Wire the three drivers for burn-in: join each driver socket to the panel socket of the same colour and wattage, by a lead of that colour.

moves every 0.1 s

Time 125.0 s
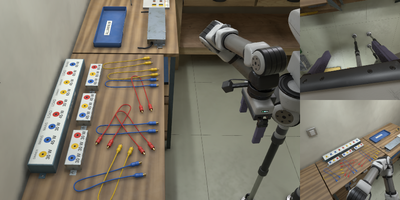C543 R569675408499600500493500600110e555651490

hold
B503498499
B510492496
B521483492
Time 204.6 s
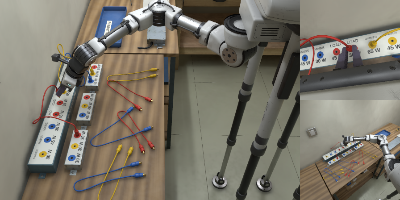C543 R404718495439579503504499600013e509660550

R491520508
hold
R500501501
hold
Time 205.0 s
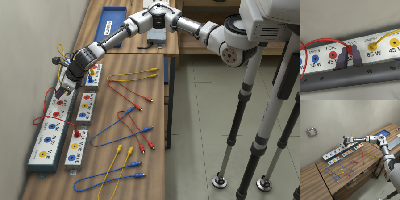C543 R402721497438578503504500600013e509662550

R500501500
hold
hold
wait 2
R501505500500500502500
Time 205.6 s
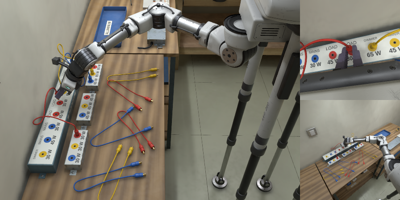C543 R402721497438579503504500600013e509662550

R501510501501500504500
R501511501501500504500
R500508500
R500507499
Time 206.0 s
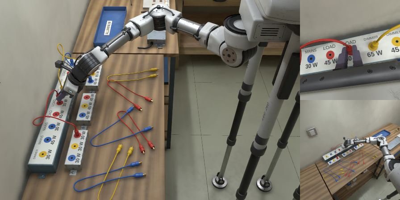C543 R403725497435576504504499600013e510665551

R500506499
R500505500
R500506501
hold
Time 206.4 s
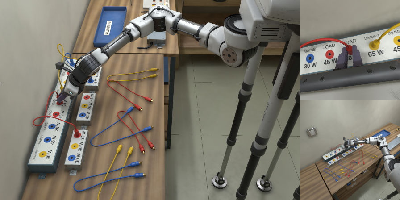C543 R403727497434575503504499600013e510667551

hold
hold
R500506501
R500509501e497500497
R500512501
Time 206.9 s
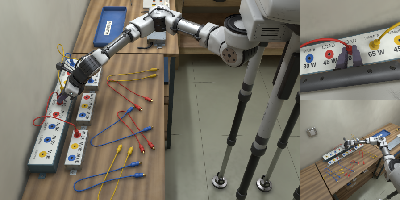C543 R403727497434575503504499600013e510667551

R500514501
R499517501
R499517501
R500519500
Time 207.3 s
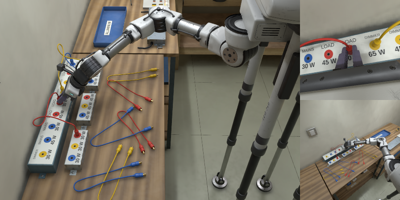C543 R403728497433574503504499600013e510668551

R500521500
R500522500
R500521501
R500515501
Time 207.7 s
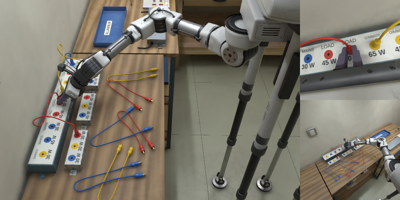C543 R403728497432573504504499600013e510668551

R500509500
R500504500
R500500500
R500499500
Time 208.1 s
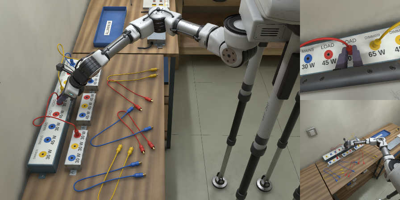C543 R402728497434575503504499600013e510668551

hold
hold
R501499500500500500515
hold
hold
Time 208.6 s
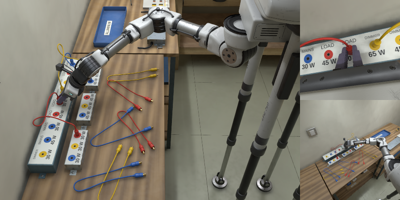C543 R402728497435576504504499600014e509668551

hold
hold
hold
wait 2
R509489500
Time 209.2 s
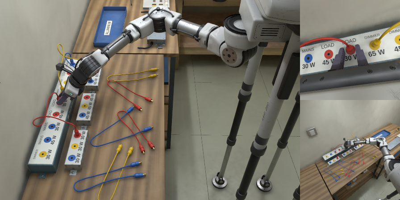C543 R403728497435576504504499600028e510667551

R519477500e510481511
R529464499e516471516
R535458499
R541453499
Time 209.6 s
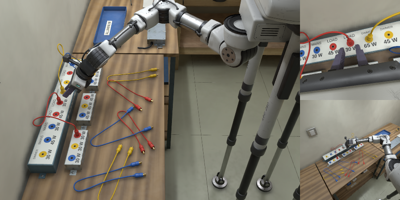C543 R413716496434575504504499600028e515658557

R546453502500500498500e528468520
R553464512502499494500e533469521
R557481524504499488500e536471520
R556503534506497479500
